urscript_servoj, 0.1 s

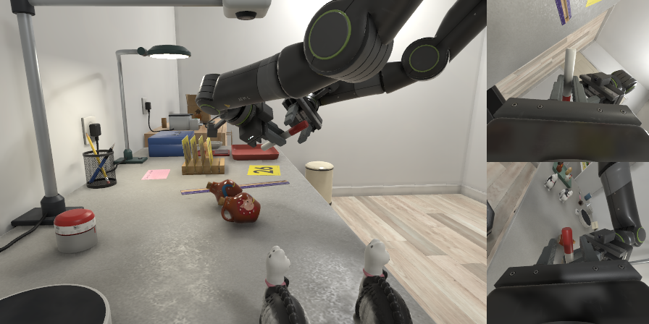R joints 37 -4 42 66 -95 -163, 514 44 174, -35 86 -36, 39 49 78, 45. L joints 34 5 48 66 -92 25, 553 54 153, -17 -85 -50, 50 -51 70, 16. Torso joints 841. Camera 115 663 259, 66 -72 -22, -74 -67 -1
servoj([0.6491, -0.0695, 0.7335, 1.1580, -1.6648, -2.8416]) # right
rq_move(150) # right
servoj([0.5966, 0.0905, 0.8343, 1.1540, -1.5977, 0.4312]) # left
rq_move(219) # left
set_torso([0.841])

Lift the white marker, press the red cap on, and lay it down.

servoj([0.6597, -0.0394, 0.7385, 1.1815, -1.6888, -2.8361]) # right
servoj([0.5878, 0.0918, 0.8515, 1.1505, -1.5991, 0.4328]) # left
rq_move(255) # left
